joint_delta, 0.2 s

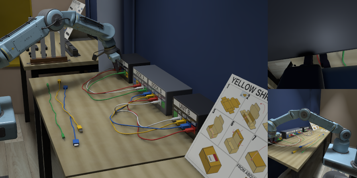R joints -29 60 -9 55 -16 61 9, 723 295 49, 26 -1 -96, -1 -100 1, 15. Torso joints 407. Base. Camera 125 -1620 608, 32 89 -32, 94 -34 0

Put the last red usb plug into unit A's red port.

R507520500458495516487485 B500500500
